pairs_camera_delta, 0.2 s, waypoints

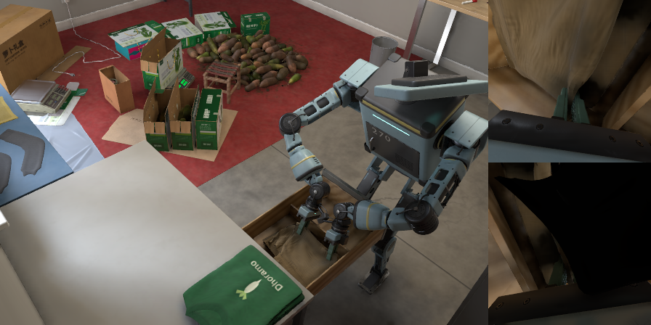R 248 300 1906, -34 88 34, -67 3 -74, 11. L 357 390 1809, -23 94 26, 67 -4 74, 9. Base. Camera 1558, 2 -74 -68

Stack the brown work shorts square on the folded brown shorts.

R: position x=+2 y=+2 z=+7 rotation rx=+0.6 ry=+0.3 rz=-0.3 grip=-5 | L: position x=+3 y=+3 z=+7 rotation rx=+0.6 ry=-0.1 rz=-0.6 grip=-3 | base forward=+0 left=+0 turn_left=+0.0
